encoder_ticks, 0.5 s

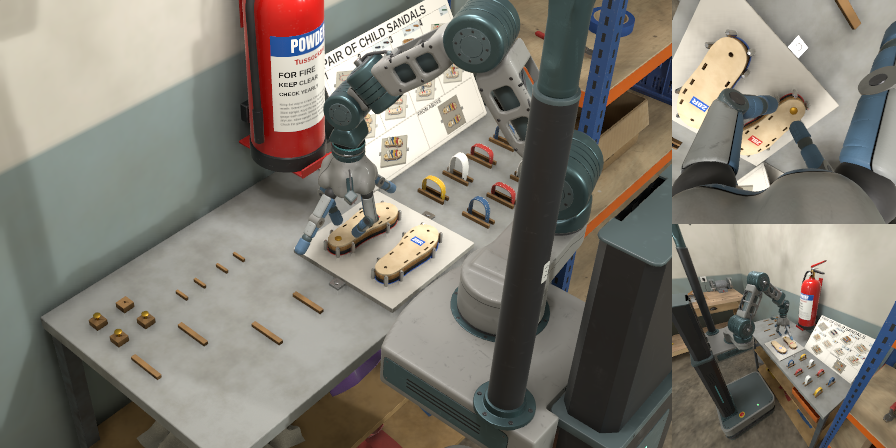R joints 84 -100 28 110 0 42 17, 437 -60 89, 0 0 -100, 100 -2 0, 28, tips 0 -24 158, 124 0 139, 0 24 157, -124 0 138. Torso joints 593. Base. Camera -504 1022 1263, 52 -58 -63, -74 -67 0
3003,908,2367,3297,2047,2527,2245,28,0,-24,158,124,0,139,0,24,157,-124,0,138,593,0,0,2048

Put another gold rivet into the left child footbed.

2907,897,2398,3179,2047,2614,2350,28,0,-23,158,124,0,138,0,24,157,-124,0,138,592,0,0,2048
